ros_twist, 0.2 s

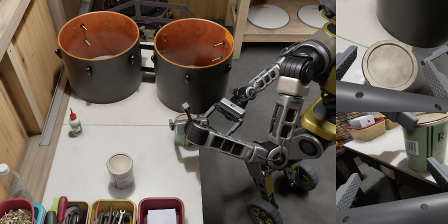R 226 384 60, -3 98 -17, 100 4 0, 110. L 299 484 116, 66 -46 -59, -57 -82 0, 110. Camera -286 1159 1164, 47 -47 -75, -70 -71 0

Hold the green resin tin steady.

right_twist: {linear: {x: 0.000, y: 0.000, z: 0.000}, angular: {x: 0.00, y: 0.00, z: 0.00}}
right_gripper: {position: 0.110}
left_twist: {linear: {x: 0.020, y: -0.012, z: -0.103}, angular: {x: 0.00, y: -0.01, z: -0.02}}
left_gripper: {position: 0.103}
